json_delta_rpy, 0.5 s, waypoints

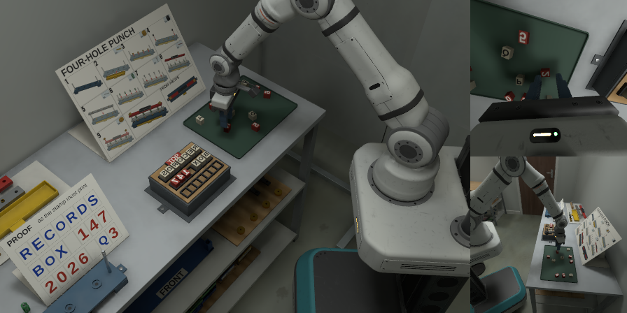R 517 -269 819, 0 0 -100, 30 95 0, 30. Base. Camera 440 863 1948, 3 -66 -75, -100 -5 1

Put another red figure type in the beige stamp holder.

{"arm": {"position": {"x": -3.1, "y": -6.5, "z": -9.0}, "rotation": {"roll": -0.5, "pitch": 0.0, "yaw": -2.0}}, "base": {"forward": -0.3, "left": 0.0, "turn_left": 0.0}}
